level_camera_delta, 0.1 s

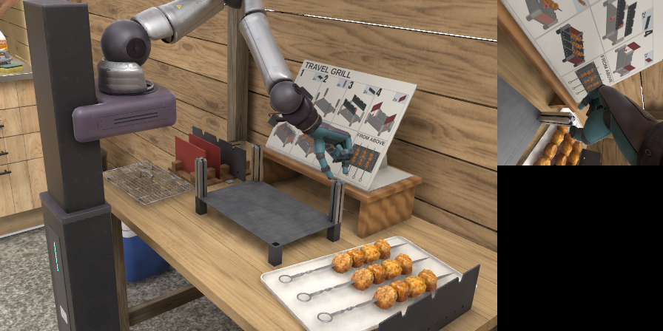R 234 496 1223, 28 89 -35, 79 -1 61, 23, tips 15 20 124, 15 73 125, 6 43 74, -10 41 66, -21 39 59. Base. Camera 686, 1 37 93, 100 -2 0

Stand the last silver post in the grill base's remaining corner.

R466474535499504526499t500500500i500500500m500500500l500500500
